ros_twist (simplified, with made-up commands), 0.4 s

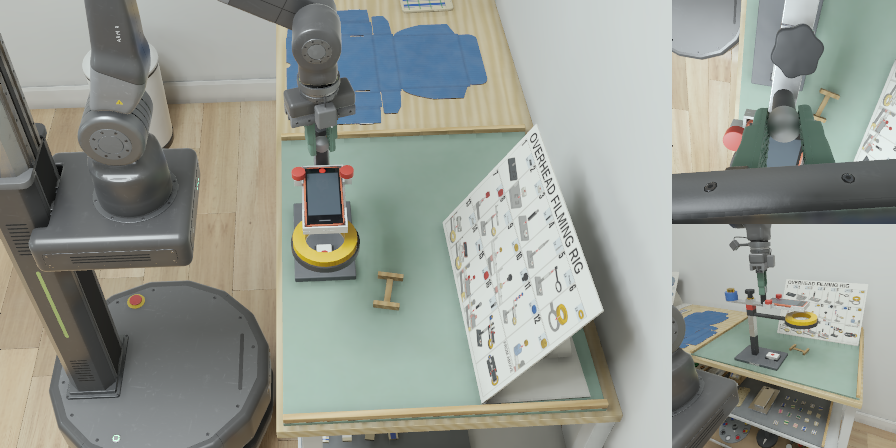R 425 -80 304, 1 -1 -100, 97 26 1, 24. Base. Camera 411 -1125 1285, 2 66 -75, 100 -4 -1

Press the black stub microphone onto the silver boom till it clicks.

twist: {linear: {x: 0.000, y: -0.001, z: 0.016}, angular: {x: 0.00, y: 0.00, z: 0.00}}
gripper: {position: 0.000}
cmd_vel: {linear: {x: 0.000, y: 0.000}, angular: {z: 0.000}}
